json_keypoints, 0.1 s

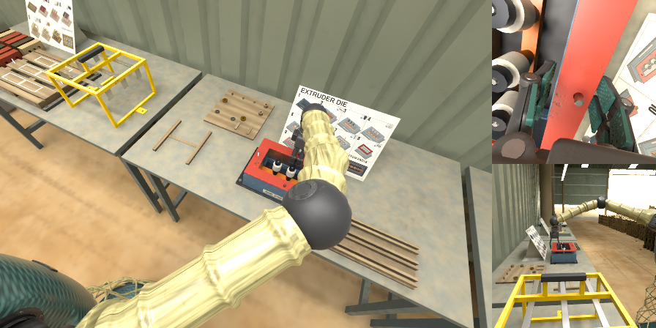R 887 -528 98, 0 0 -100, 99 -11 0, 56. Base. Camera 252 -478 863, 55 15 -82, 34 -94 5
{"arm": {"points": [887.5, -527.6, 218.0, 849.5, -523.7, 98.0, 925.5, -532.2, 98.0]}, "base": [0.0, 0.0, 0.000]}

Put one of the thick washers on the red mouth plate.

{"arm": {"points": [886.7, -528.0, 222.1, 848.5, -524.1, 102.2, 924.5, -532.6, 102.1]}}
